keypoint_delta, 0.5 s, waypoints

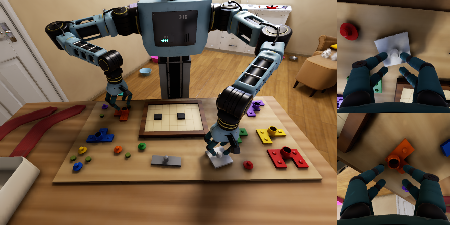R -250 454 574, -10 99 9, -70 0 -72, 38, tips 19 -27 131, 19 27 131, -19 27 131, -19 -27 131. L 164 478 325, 0 100 4, -100 0 -6, 25, tips 19 20 131, 19 -21 131, -19 -21 131, -19 21 131. Base. Camera 522, -3 67 74, 100 4 0

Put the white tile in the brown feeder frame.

R499500500502500500502500500t500500500i500500500m500500500r500500500 L500500501510500499490500498t500499500i500508500m500508500r500492500 B500500500
